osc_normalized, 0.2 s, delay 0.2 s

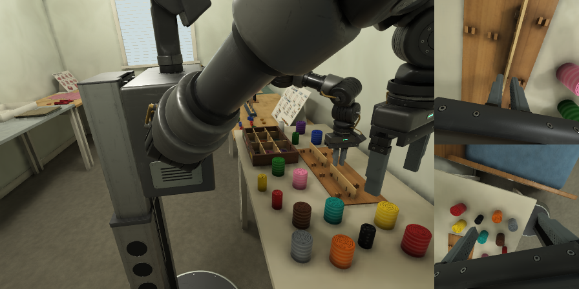R 419 -360 343, 0 0 -100, -90 -43 0, 110. L 635 123 85, 0 -1 -100, -100 6 0, 14. Base. Camera 110 -680 571, 6 91 -41, 99 -10 -7

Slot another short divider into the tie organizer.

[0.000, 0.000, 0.000, 0.000, 0.000, 0.000, -1.00, -0.006, -0.110, -0.108, 0.018, 0.007, 0.002, 0.74, 0.000, 0.000, 0.000]
